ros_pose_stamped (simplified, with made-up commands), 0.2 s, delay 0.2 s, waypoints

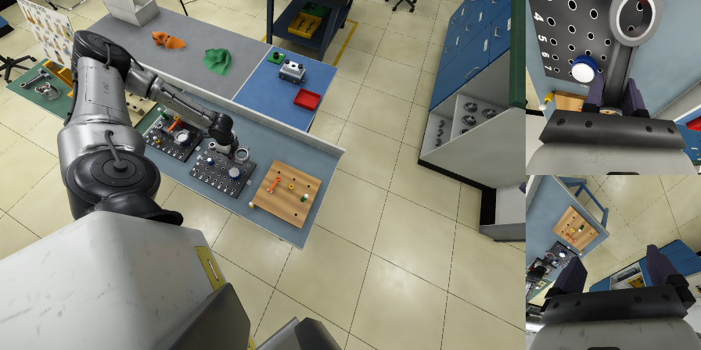R 554 -146 565, 0 0 -100, 0 -100 0, 94. L 271 445 107, 0 0 -100, 79 62 0, 31. Base. Head 57 69. Camera 190 47 794, 19 30 -93, 84 -54 0
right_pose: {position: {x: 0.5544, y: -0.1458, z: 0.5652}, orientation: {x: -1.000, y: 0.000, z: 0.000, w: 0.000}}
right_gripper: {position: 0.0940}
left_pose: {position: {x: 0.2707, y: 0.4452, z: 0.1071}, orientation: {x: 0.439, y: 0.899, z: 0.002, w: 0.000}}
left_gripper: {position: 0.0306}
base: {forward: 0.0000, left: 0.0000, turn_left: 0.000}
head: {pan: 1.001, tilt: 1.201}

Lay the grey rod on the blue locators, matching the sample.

right_pose: {position: {x: 0.5546, y: -0.1456, z: 0.5652}, orientation: {x: -1.000, y: 0.000, z: 0.000, w: 0.000}}
left_pose: {position: {x: 0.2178, y: 0.4311, z: 0.0800}, orientation: {x: 0.486, y: 0.874, z: 0.003, w: 0.001}}
left_gripper: {position: 0.0000}
base: {forward: 0.0000, left: -0.0001, turn_left: 0.000}
head: {pan: 0.999, tilt: 1.201}
